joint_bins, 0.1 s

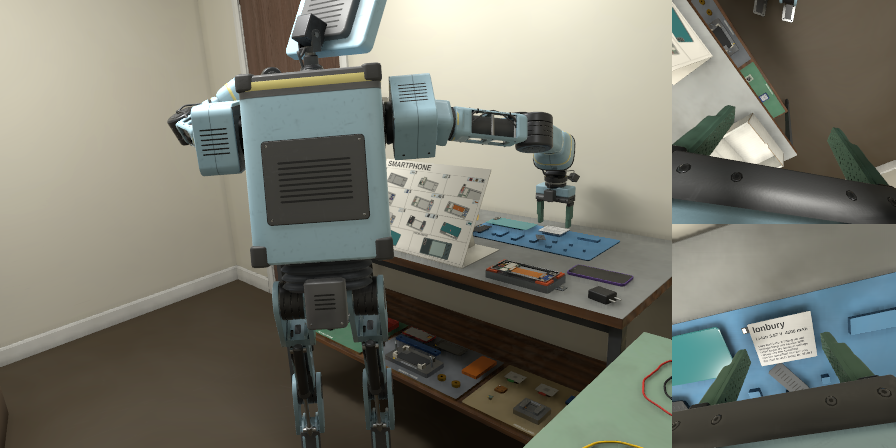R joints 47 79 -59 58 -85 65 22, 330 -717 46, 2 0 -100, -73 -69 -1, 84. L joints 101 37 -66 111 -81 112 -104, 400 163 364, 0 0 -100, 0 100 0, 110. Torso joints 501. Base. Camera -1405 -126 613, 96 7 -29, 4 -100 -9

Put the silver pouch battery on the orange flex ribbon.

127 127 128 126 128 127 127 194 128 128 128 128 128 128 128 255 128 128 128 128
